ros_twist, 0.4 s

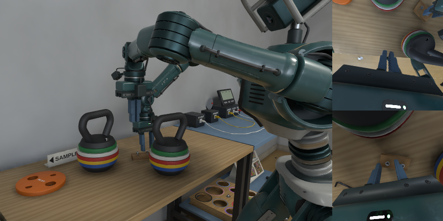R 490 -224 49, -7 6 -100, 66 75 0, 36. L 492 -3 228, 0 -1 -100, -69 -73 1, 7. Base. Camera 304 751 412, 11 -97 -20, -99 -12 3

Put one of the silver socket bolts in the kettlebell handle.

right_twist: {linear: {x: -0.002, y: 0.003, z: -0.031}, angular: {x: 0.00, y: 0.00, z: 0.00}}
right_gripper: {position: 0.028}
left_twist: {linear: {x: 0.000, y: 0.000, z: 0.000}, angular: {x: 0.00, y: 0.00, z: 0.00}}
left_gripper: {position: 0.008}
cmd_vel: {linear: {x: 0.000, y: 0.000}, angular: {z: 0.000}}
